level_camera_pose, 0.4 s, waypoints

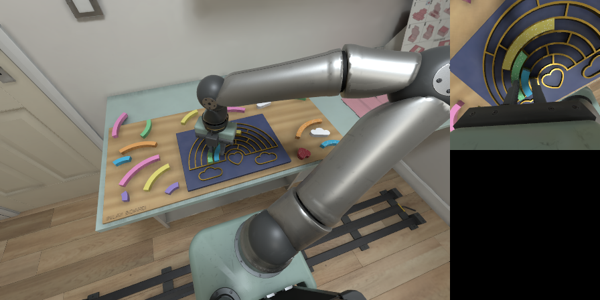R -26 483 337, 0 100 0, 97 0 -26, 26. Base. Head -17 55. Camera 1333, 0 82 57, 100 0 0
R493621334500600500597500474026 B500500500 E500500

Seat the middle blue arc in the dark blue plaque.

R493620334500600500597500474031 E499500
